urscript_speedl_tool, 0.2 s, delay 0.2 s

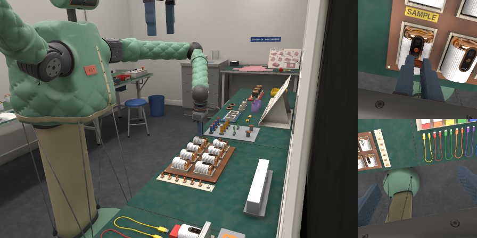R -44 8 720, 0 100 0, -34 0 -94, 110. L 97 534 1298, 0 100 0, -43 0 -90, 11. Camera 624, -1 33 94, 100 3 0

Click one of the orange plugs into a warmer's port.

speedl(in_tool([0.000, -0.001, 0.000, 0.00, 0.00, 0.00]), a=5) # right
rq_move(0) # right
speedl(in_tool([0.000, 0.000, 0.000, 0.00, 0.00, 0.00]), a=5) # left
rq_move(255) # left
